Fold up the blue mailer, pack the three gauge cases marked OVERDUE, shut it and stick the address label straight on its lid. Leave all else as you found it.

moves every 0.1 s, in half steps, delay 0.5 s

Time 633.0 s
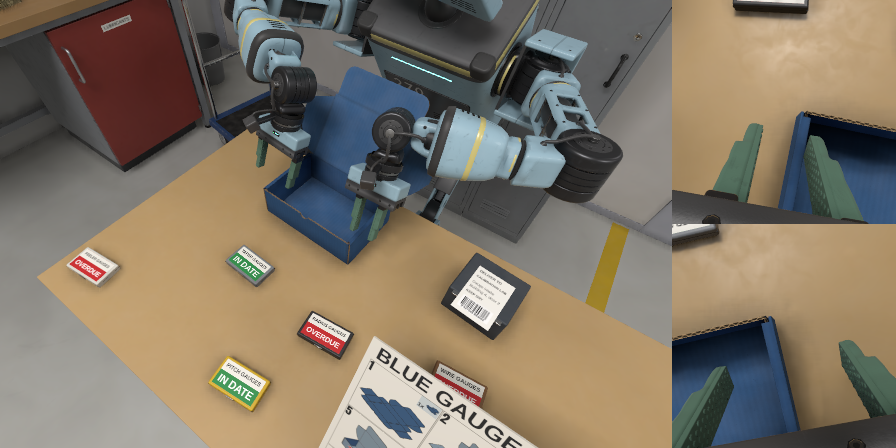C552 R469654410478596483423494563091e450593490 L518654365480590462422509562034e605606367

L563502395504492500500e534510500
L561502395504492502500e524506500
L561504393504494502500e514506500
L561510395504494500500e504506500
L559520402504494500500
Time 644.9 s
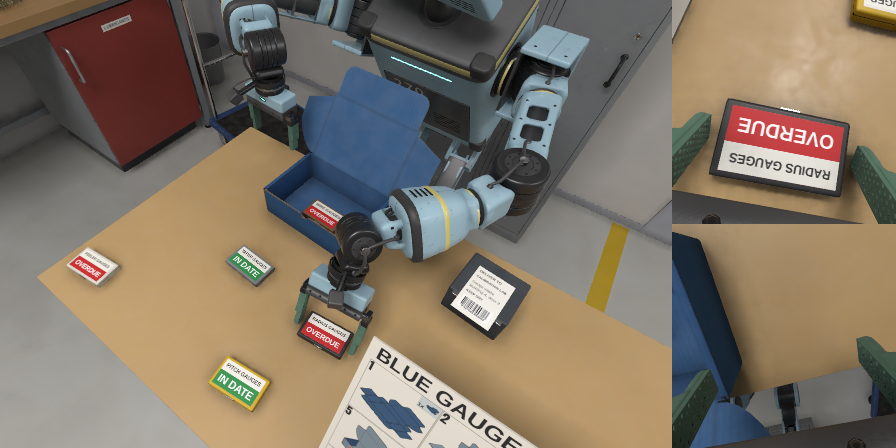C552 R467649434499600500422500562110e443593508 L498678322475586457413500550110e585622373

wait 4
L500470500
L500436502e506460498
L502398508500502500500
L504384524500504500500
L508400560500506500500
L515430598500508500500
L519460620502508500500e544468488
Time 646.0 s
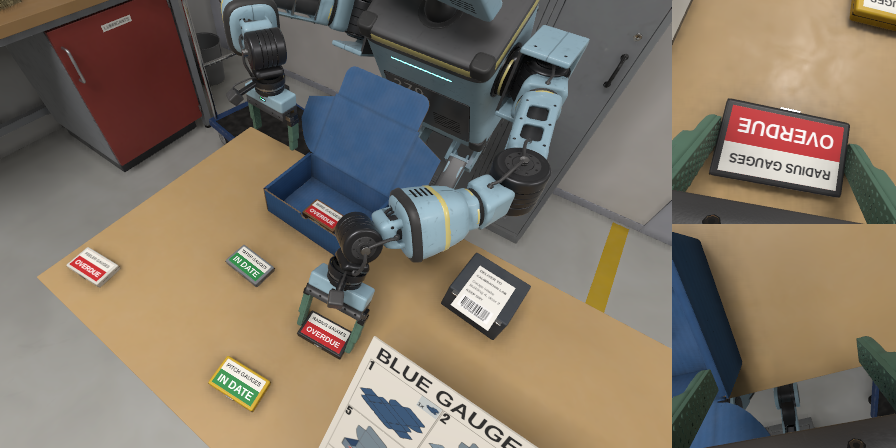C552 R467649434499600500422500562110e443593508 L498677322475586457413500550096e585621372

L521480630502508498500e534472494
L521492634502508498500
L519494632500508500500
L519494632500508500500
L519494628502508500500e490484506
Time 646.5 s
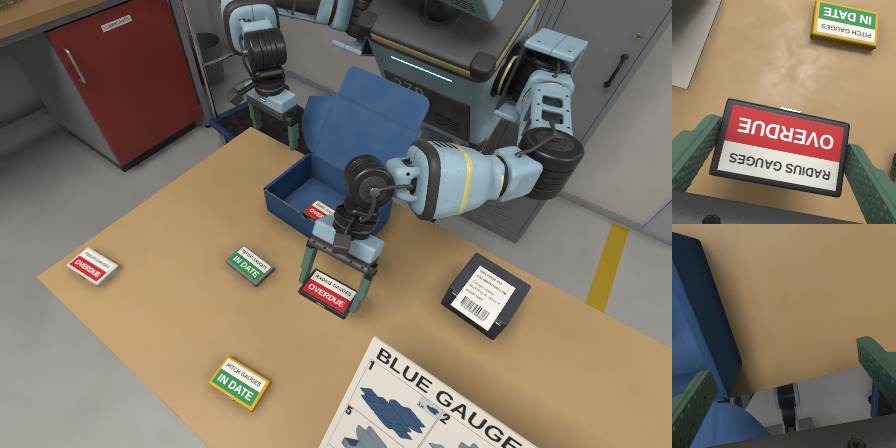C552 R467649434499600500422500562110e443593508 L500652334473586457416500554096e592608370

L517496606502506500500e486482508
L511498574502504498500
L504500538
hold
hold
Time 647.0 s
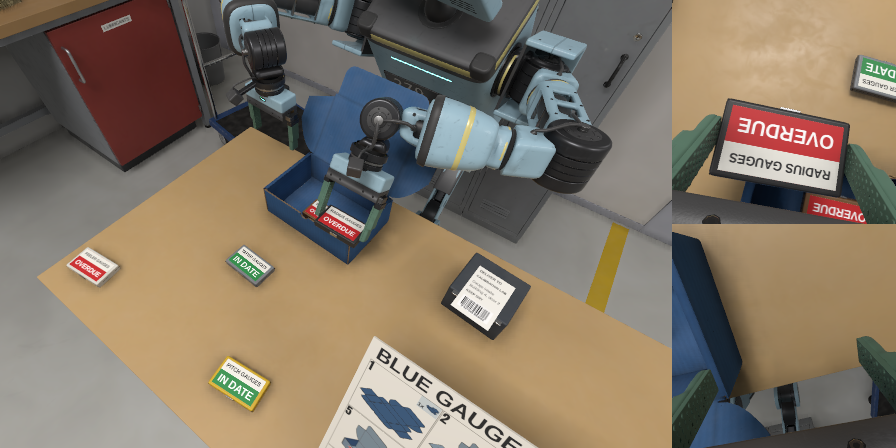C552 R467649434499600500422500562110e443593508 L506648369470586459420500560096e598603369

hold
L484508510
L468516522
L452528532
L446540534
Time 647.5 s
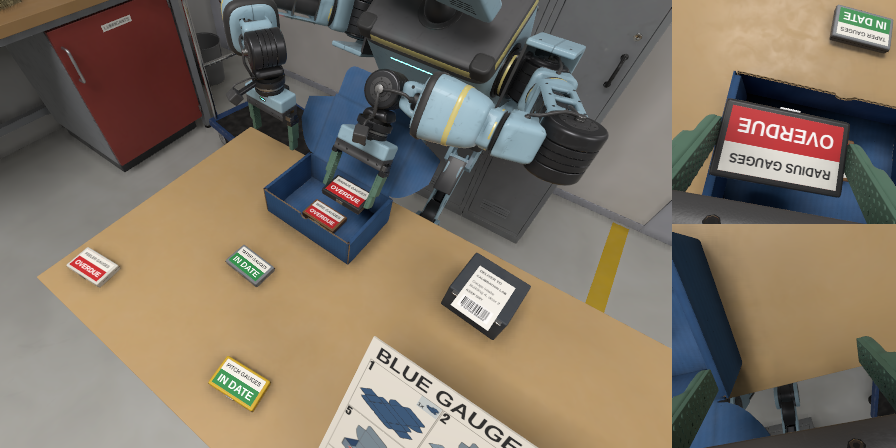C552 R467649434499600500422500562110e443594508 L509647385469587461422500562096e595600371

L454558528
L470572518
L486580508
L496580502e492538500
L500558502e496524500
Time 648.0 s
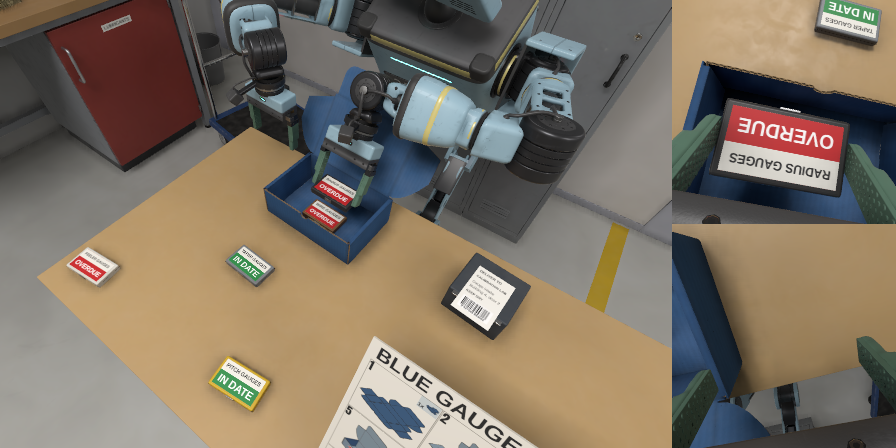C552 R467649434499600500422500562110e443594508 L502651390469587461422500562096e588602373

L500530502
L500514500
L500506498500500500515
L500504500
L500504500500500500500
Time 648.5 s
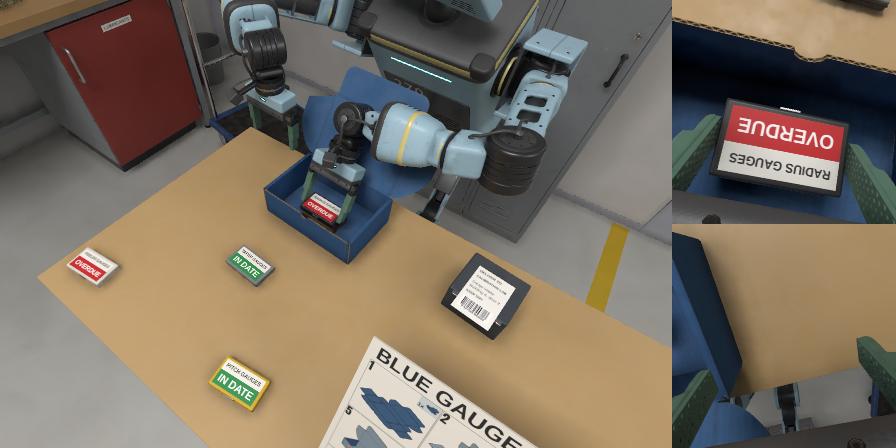C552 R467649434499600500422500562110e443594508 L496671394469587461422500562096e579612375

hold
hold
hold
R470500506498502502500 L500472500
R438500513496506506500 L502440500
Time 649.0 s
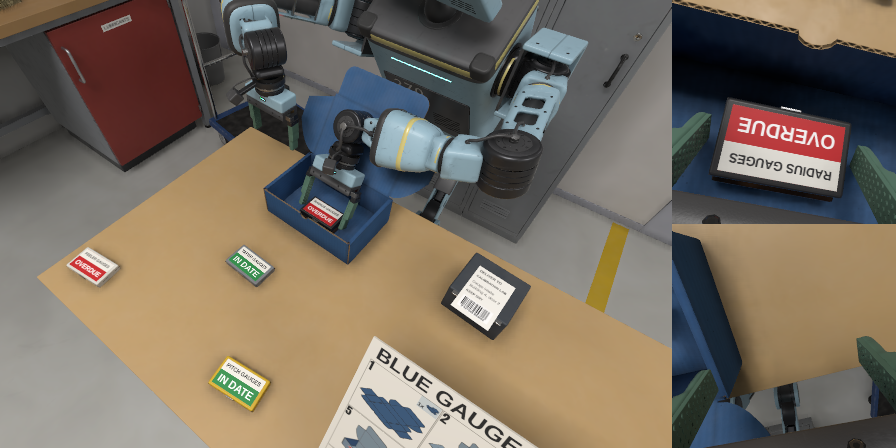C552 R467649434499600500422500562110e443594508 L496674394469587461422500562110e579614375

R406500521492508508500 L510408498508500494500
R384500525488510512500e486514560 L526398496518500486500
R374500525488510514500e490508560 L560418480524500482500
R374498525488510514500e492514552 L594450465526500480500
R374498525488510512500e494514546 L614480455526500480500
R372498527488510514500 L618496455526500480500
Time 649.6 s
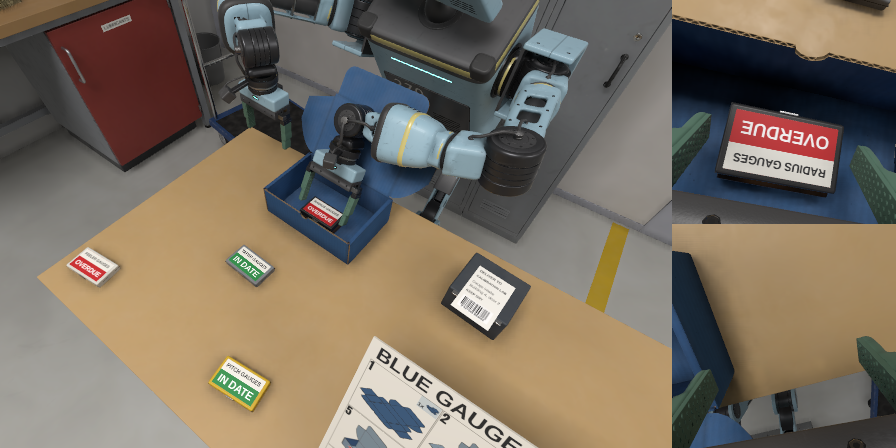C552 R461649435497600498423499564110e442595511 L496668394469587461422500562110e579611375

R372498527488510514500 L618504455526500478500
R372500527490510514500 L616504457526500478500e594514483
R374500527490510514500 L594504465522500482500e576504491
R374498527488510514500 L566504475516500488500
R372500527488510514500 L534502488
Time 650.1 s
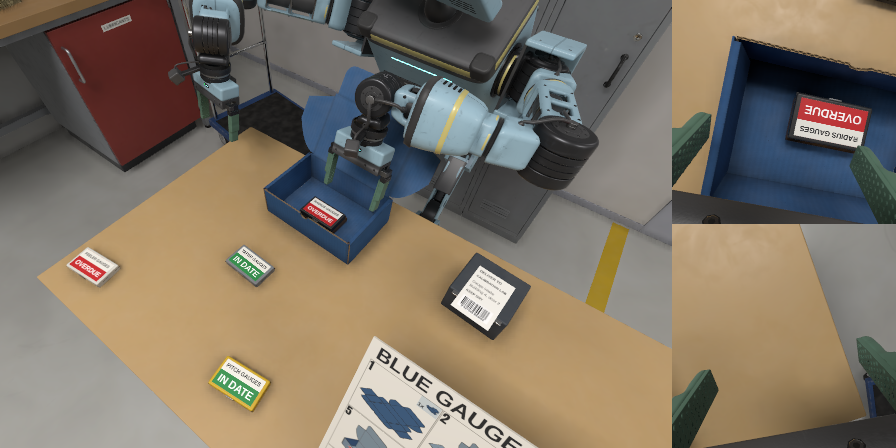C552 R428649442486598488429499571110e440599526 L514650387483596479422500562110e596603370

R372500525488510514500e498510490
R374504525488510514500e498506480
R380516523488510514500 L500502498
R408552517490508512500
R440584510492506510500
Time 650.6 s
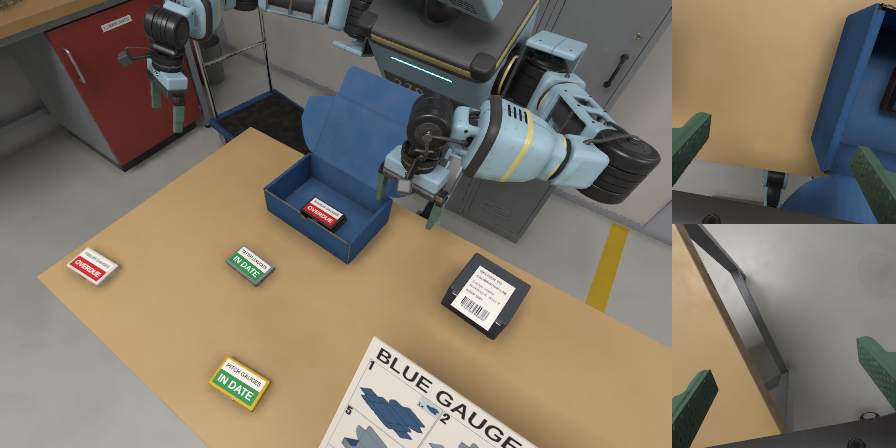C552 R394648450473594480437498577110e439603531 L540650377498600499422499563110e617606366

R472584502
R492564498
R502534496
hold
hold
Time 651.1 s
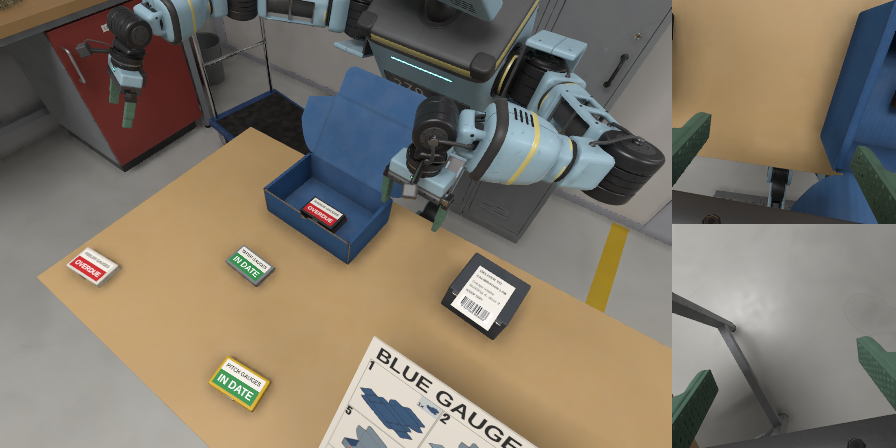C552 R363653457461588474444499583110e438608526 L542650376499600500422500563110e618606366

hold
hold
B500500501
B501497508
B504492521
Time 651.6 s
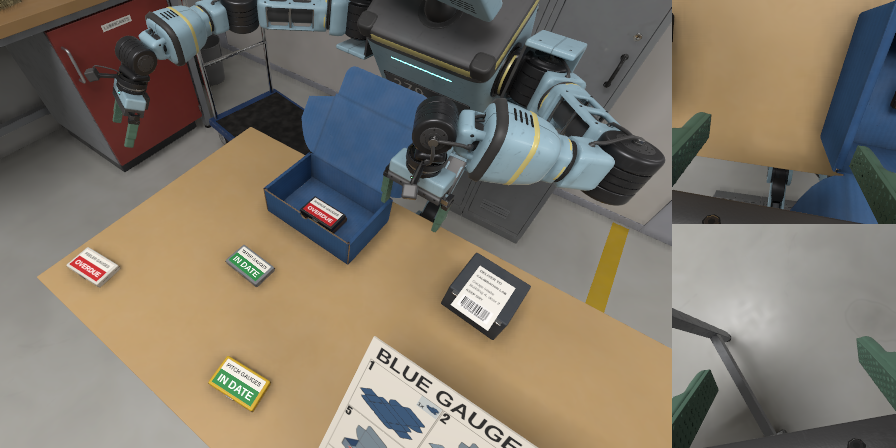C552 R359667457458587473445500584110e438614525 L542650376499600500422500563110e618606366

B508486537
B512481550
B514477561
B515475568
B516473572
B517473573
B516474569
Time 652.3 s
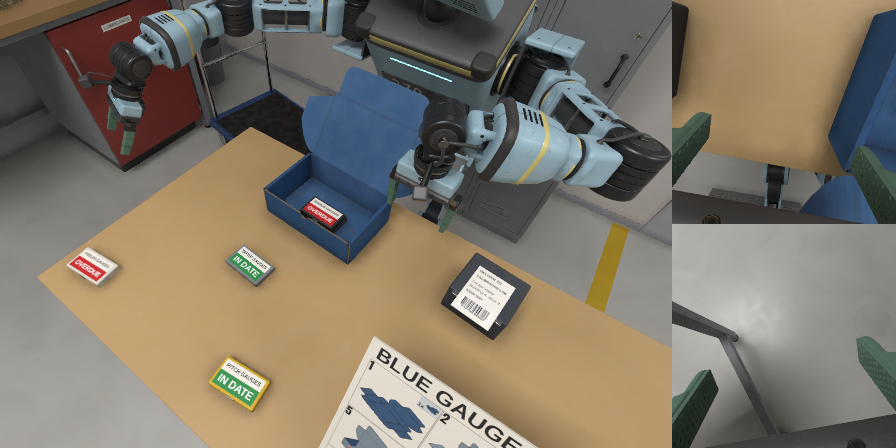C552 R359667445460587470440500580110e433614518 L546650375499600500419500558110e623606369

B514477563
B511481553
B509485539
B506490525
B502496511
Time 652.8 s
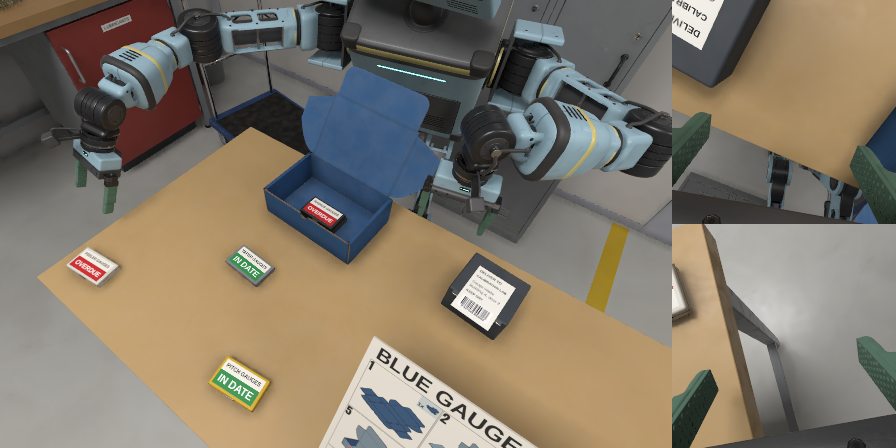C552 R365667392468587461422500563110e419614481 L563650371499600500407500536110e639606384

hold
hold
hold
hold
hold
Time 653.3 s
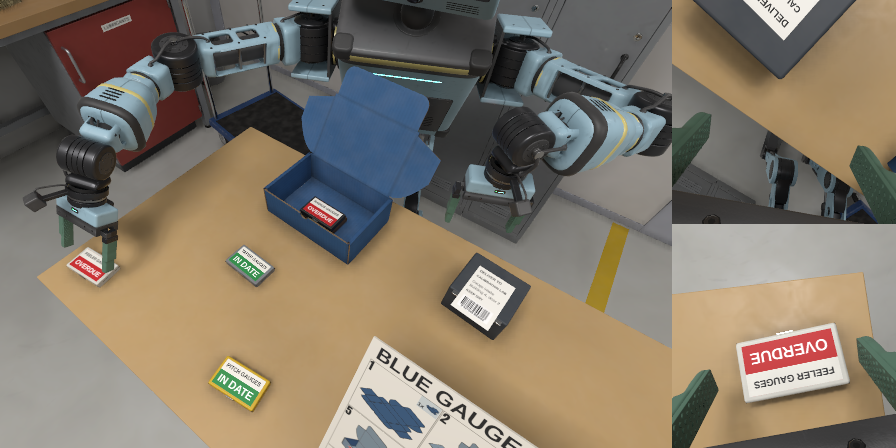C552 R377667356476587457412500548110e414614453 L575650370500600500402500519110e648606397

hold
R492516502500502500500
R482532504
R486540504500502500500
R496536502
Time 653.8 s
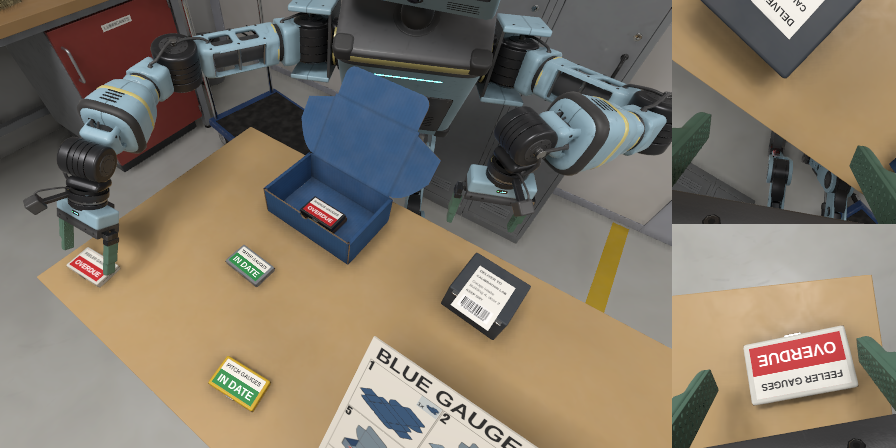C552 R377667355476587456412500548110e414614453 L576650370500600500402500518110e649606397

R500526500
R500516500
R500508500
hold
hold
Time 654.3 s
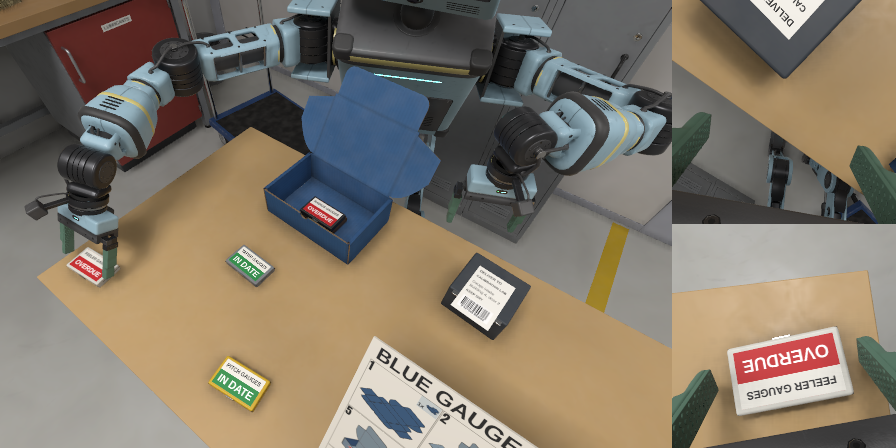C552 R375673356475587457413500549110e414617452 L576650370500600500402500518110e649606397

R500502500500500500460
R500502500500500500460
R498502500500500500460
R498502502500500500460
R498502502500500500490
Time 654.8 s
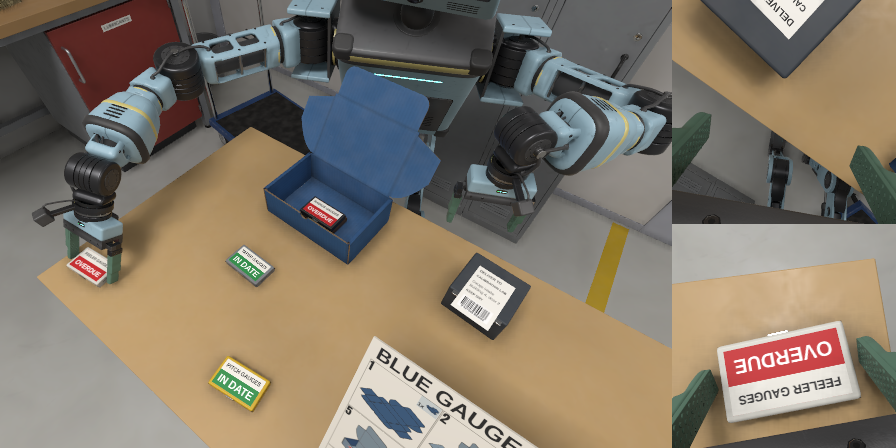C552 R375677356475587456413500549110e414619452 L576650370500600500402500518110e649606397

R500502500500500500490
R500502500500500500490
hold
hold
hold
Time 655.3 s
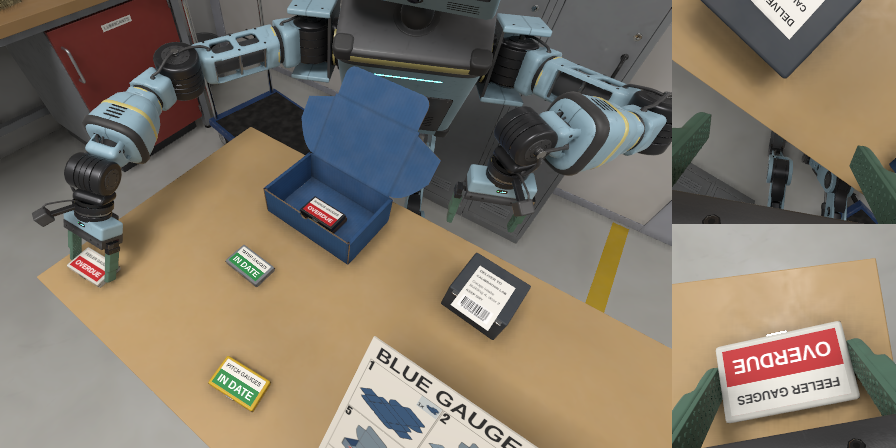C552 R375677356475586456413500549096e414619452 L576650370500600500402500518110e649606397

hold
R500470500
R500436500
R508400502500500500500e496452510
R520386508
R548402520500502500500
R576434531500504500500
R598462541500504500500
R612482547500504498500
R620492551500506498500
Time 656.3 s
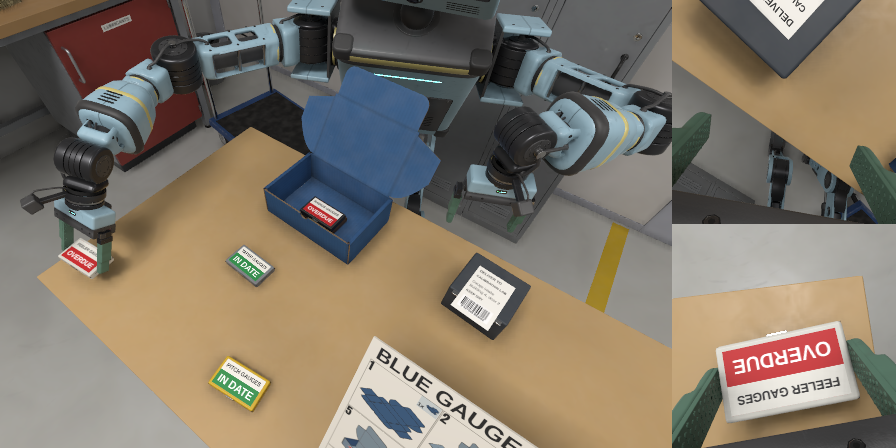C552 R376665356475587456413500549096e414613454 L576650370500600500402500518110e649606397

R624496551e492492528
R622496551500504498500e496490518
R624496553500506498500e500490506
R624496551e504488494
R622496551502504500500e508484482
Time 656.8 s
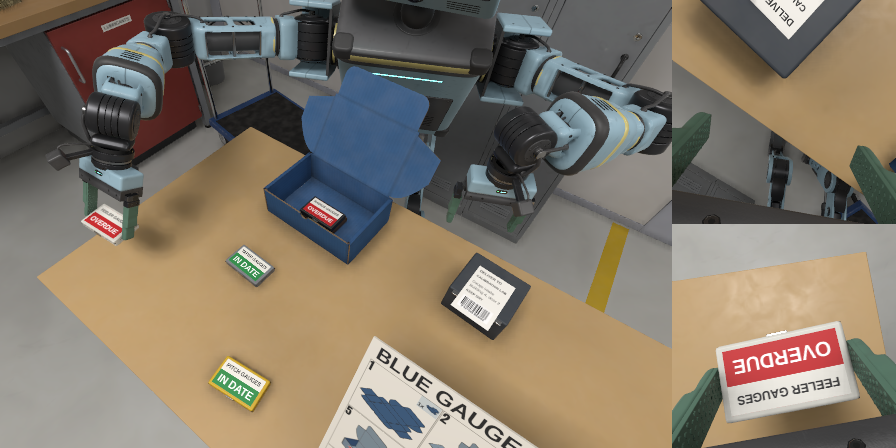C552 R396649365474586457414500552096e409607466 L576650370500600500402500518110e649606397

R622496551502506500500e514482468
R624496551e520476458
R624496551500504498500e528472448
R624496551500506498500e535464438
R622498551502506498500
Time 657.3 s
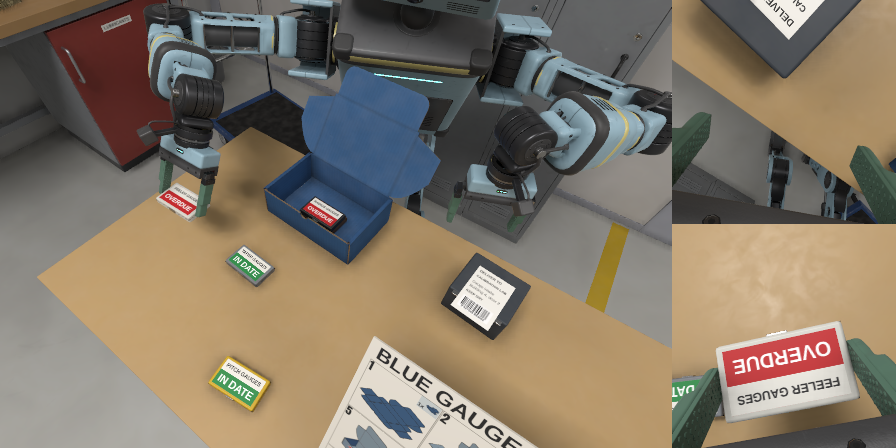C552 R429647379472586458417500556096e408604470 L576650370500600500402500518110e649606397

R624496551502504498500
R604498545502504500500
R576498533
R544500520
R518500506
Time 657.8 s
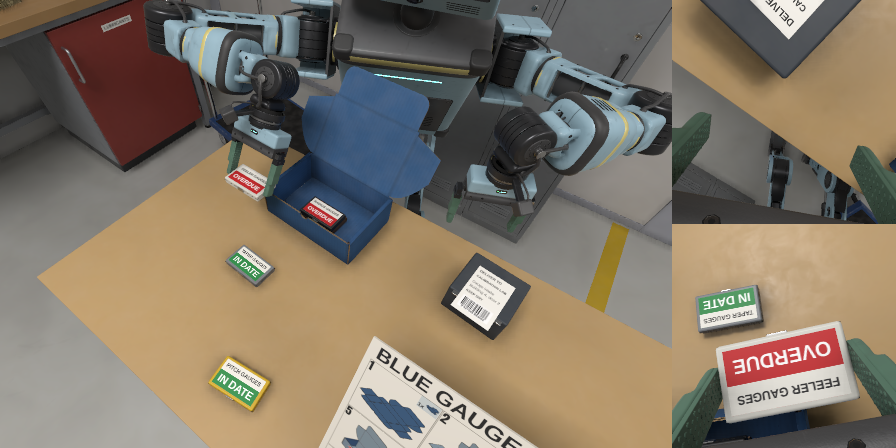C552 R461646393470586459420500560096e414598459 L576650370500600500402500518110e648606397

hold
R502500500
hold
R512506490e512492490
R528516474
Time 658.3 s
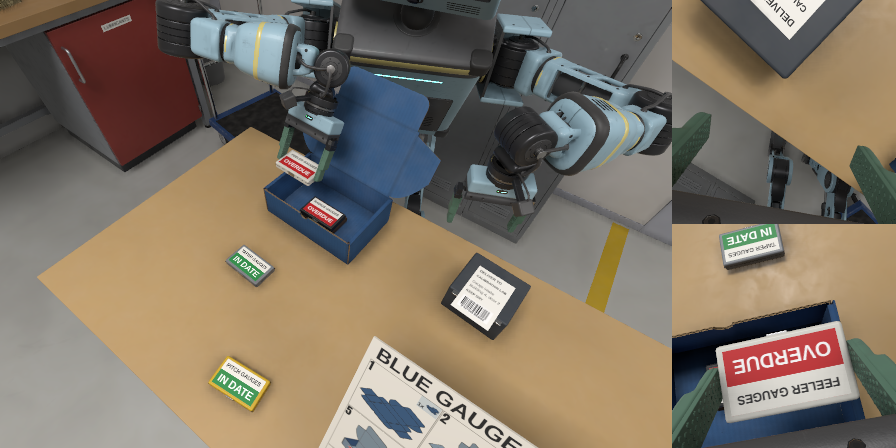C552 R484645403468586461422499562096e427590442 L576650370500600500402500518110e649606397

R544534460
R554552452
R542572462
R524590480
R506576496
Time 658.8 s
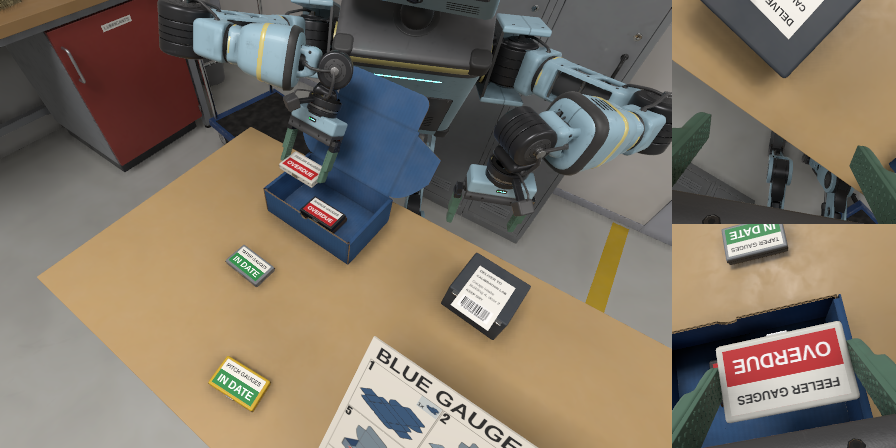C552 R486646402469587461422500562096e428590441 L576650370500600500402500518110e649606397

R502544500
R500518502e500504498
R500508500500500500515
R500504500
hold
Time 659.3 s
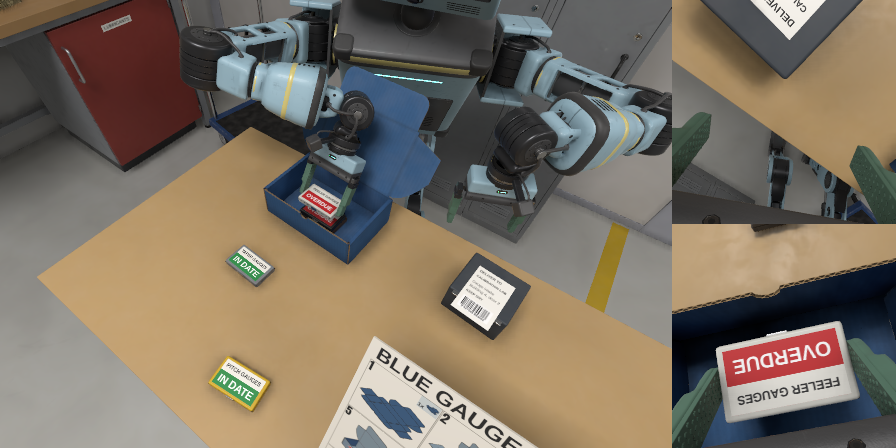C552 R496664393468587461422499562096e439597428 L576650370500600500402500518110e649606397

hold
hold
hold
R500468500 L492500482500482500500
R498434498500498500460 L484500462500464500500
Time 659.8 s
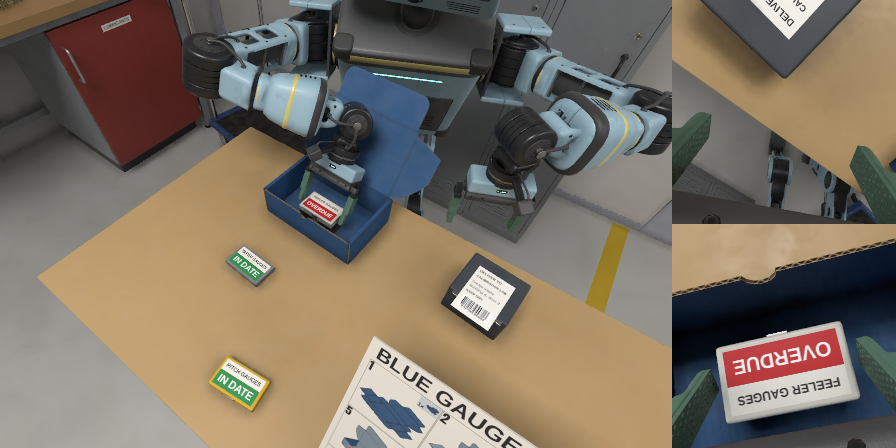C552 R496668393469587461422500562110e440601427 L576650370500600500402500518110e649606397

R494400492498490500500 L476500442500446500500
R488378486496482500500 L471500428500432500500
R478370476496474502500e464442556 L467500422500426500500e440492476
R468372468496470502500e462452560 L469500424500426500500e438490481
R462376462496470502500e462466558 L475498438498440500500e448492486
R458378460494470504500e466482548 L482500458498460500500
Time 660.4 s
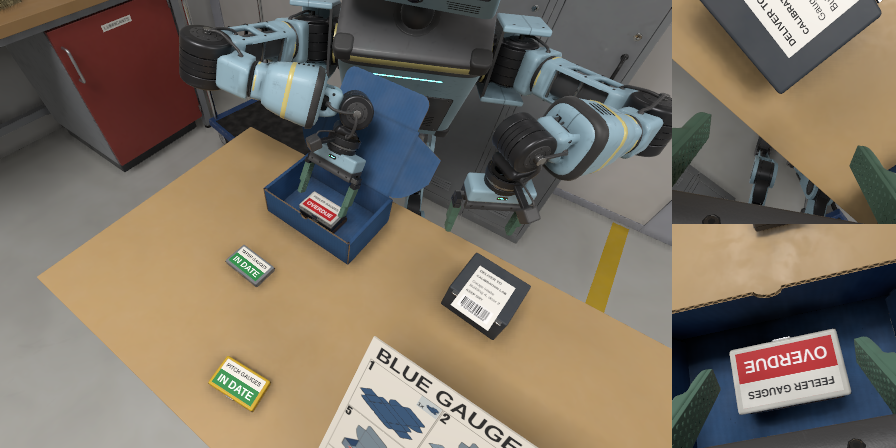C552 R496659392469587460421500561099e439597428 L574650365500600500400500501110e646606396

R458378458494468504500e472498534 L492500478500480500500
R458384460494470502500e480502524
R466408470496476502500e490496516
R478434478496484502500e498490510
R490466488498492502500 L500500500
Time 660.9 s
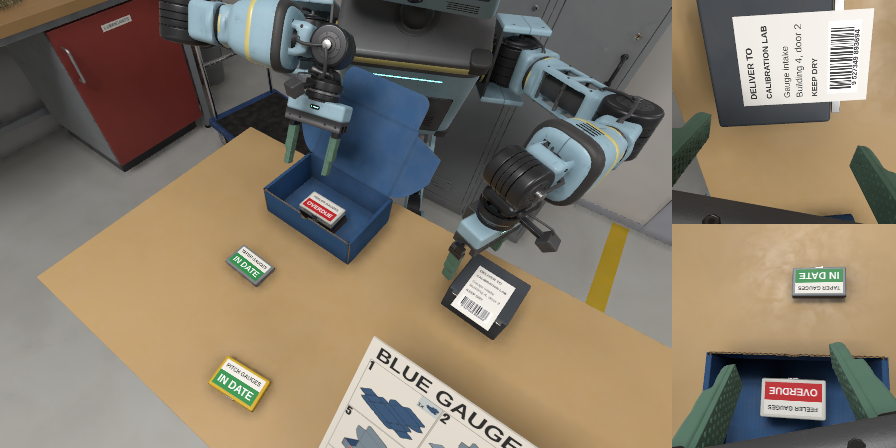C552 R488625385479584450408501539070e430584442 L566651347500600500418500443110e631604391

hold
hold
hold
B499502496
B497506486
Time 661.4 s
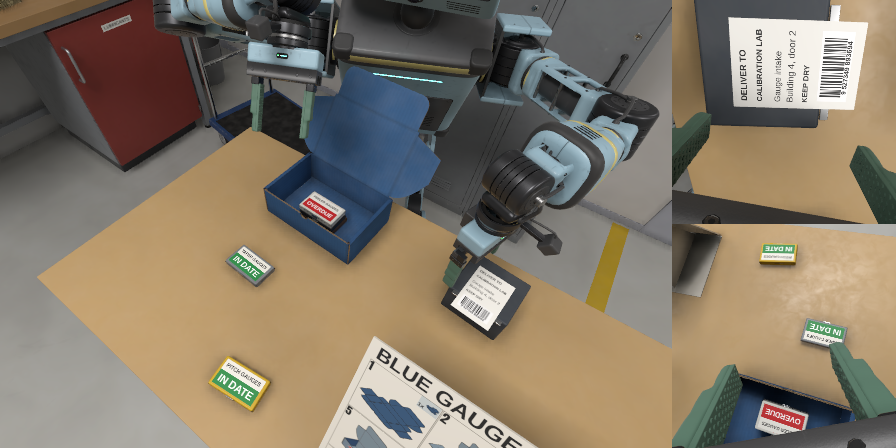C552 R480600377490582444402500519070e426583449 L565650345500600500421500439110e628604390

B494512471
B491518456
B489523443
B487526435
B486528430
B486529428
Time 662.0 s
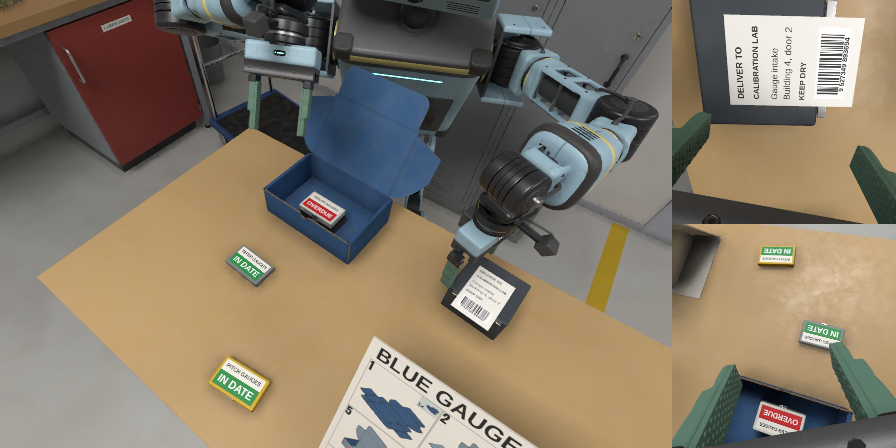C552 R478600378489582444402500520070e426583451 L564651345500600500420501440110e627604389

B487529430
B488527435
B489523443
B491517456
B494512470
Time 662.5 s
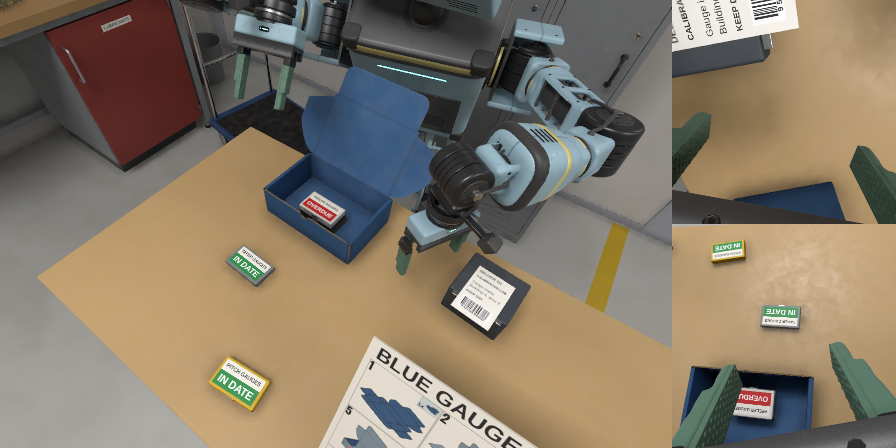C552 R467600400477582447408500540070e431583482 L544651350500600500409501459110e615604379

B497506485
hold
hold
hold
hold
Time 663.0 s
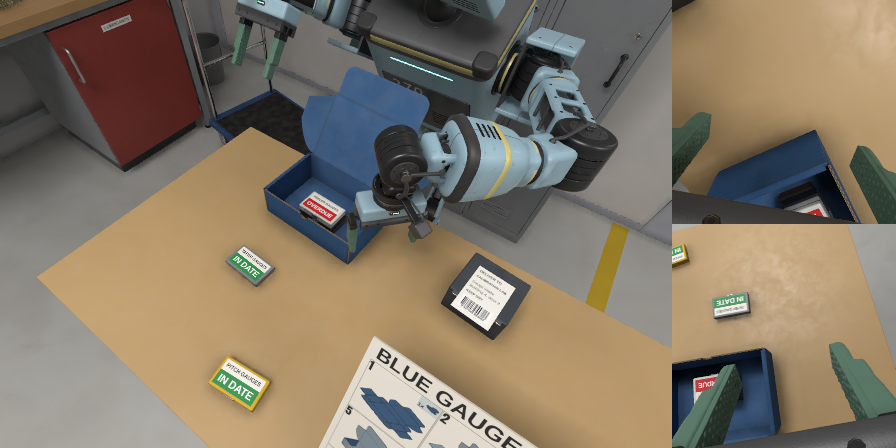C552 R462600425466582454420500560070e445583513 L525650358500600500402501480110e600604371

hold
R508510508502506484500 L508498500504498502500
R518520518504512468500 L516494502510494506500
R526530528506518450500 L526492504516490510500
R534534532505522438500 L530490504520488512500
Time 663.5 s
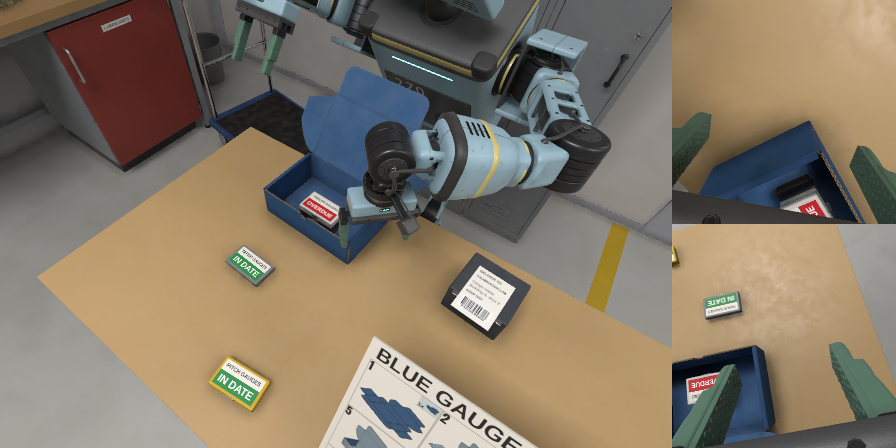C552 R461600428465582455421500562070e446583516 L522651360501600500401501483110e598604370

R538538536507524432500 L532488504520488514500
R538536536507524432500e484536538 L532488504520488514500
R538534534507524432500 L534488504522488512500
R538532534507524434500 L532486504522488512500
R536532534507524434500 L532488504522488514500
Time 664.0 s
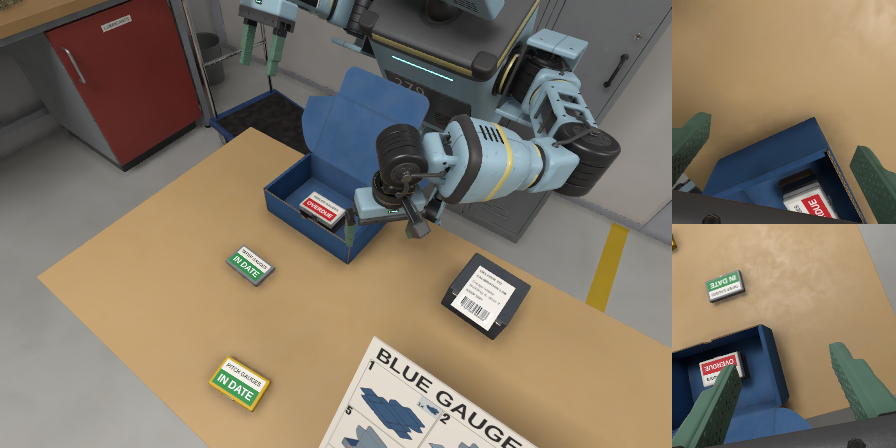C552 R464604431480589459428515568070e445585518 L525650360496600507402498479110e603605369

R536528532505524432500 L532488504522488514500
R536526532505524432500 L532486504522488512500
R536526532507522432500 L532486504520488512500
R534526532507522432500 L532488504520488512500
R532524530507524432500e515540576 L532488506522488512500e554508508
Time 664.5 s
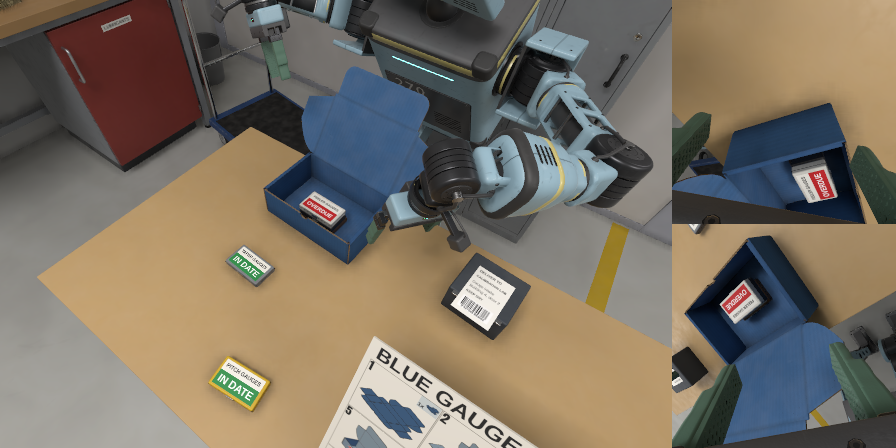C552 R475613440529589464465545582070e441597528 L534646361483595525406492467110e617609367

R530522530507524434500e521534578 L532488510522488512500
R528520530505522436500e525532576 L532486514520488514460
R520518524504518448500e522524560 L530490520520488514460
R518512510504512464500e512510532 L528490524522488512460
R534512484502506480500 L524490526522488512466
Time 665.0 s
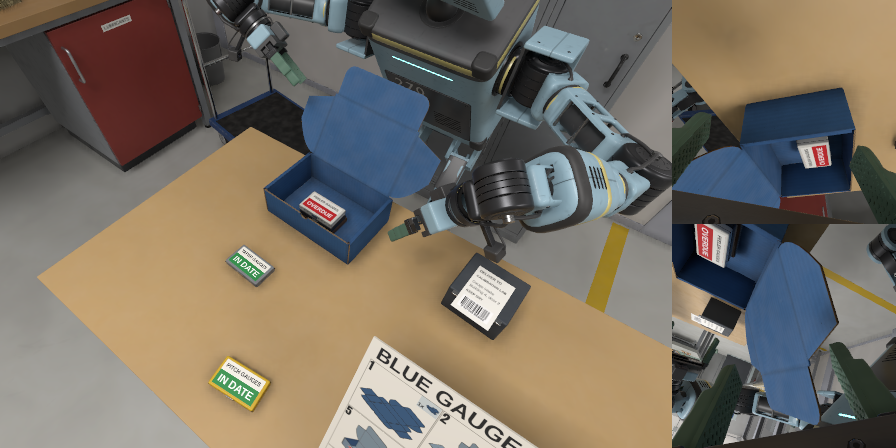C552 R484620449569559458515546588070e440612545 L543642362468586540412489454110e631614367

R554516458 L520492528522488514500
R564518447 L518494532522488514500
R560516448500500502492 L516496534520488512500
R550510460502502504500e486516442 L514494536520488514500
R538500470504504508482e490508456 L512494536522488514500
